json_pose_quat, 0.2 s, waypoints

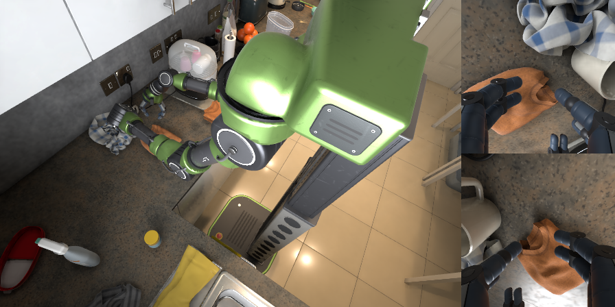R 686 -11 1005, 6 17 -98, -79 -60 -15, 41, tips 0 -30 146, 12 28 147, -12 28 147. L 688 103 1006, 6 -17 -98, 80 -57 15, 42, tips 0 30 146, 12 -28 147, -12 -29 147. Base. Camera 3 482 1903, 23 -49 -84, -84 -54 9
{"right": {"position": [0.686, -0.011, 1.005], "rotation": [0.090, -0.894, 0.439, 0.010], "gripper": 0.041, "thumb": [0.000, -0.030, 0.146], "index": [0.012, 0.028, 0.147], "middle": [-0.012, 0.028, 0.147]}, "left": {"position": [0.688, 0.103, 1.006], "rotation": [0.090, 0.887, 0.453, -0.010], "gripper": 0.042, "thumb": [0.000, 0.030, 0.146], "index": [0.012, -0.028, 0.147], "middle": [-0.012, -0.029, 0.147]}, "base": [0.000, 0.000, 0.000]}

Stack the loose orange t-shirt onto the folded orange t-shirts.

{"right": {"position": [0.649, -0.006, 1.002], "rotation": [0.078, -0.895, 0.440, 0.011], "gripper": 0.046, "thumb": [0.000, -0.032, 0.146], "index": [0.012, 0.031, 0.146], "middle": [-0.012, 0.031, 0.147]}, "left": {"position": [0.652, 0.105, 1.004], "rotation": [0.077, 0.886, 0.458, -0.013], "gripper": 0.047, "thumb": [0.000, 0.032, 0.146], "index": [0.012, -0.031, 0.146], "middle": [-0.012, -0.032, 0.147]}}
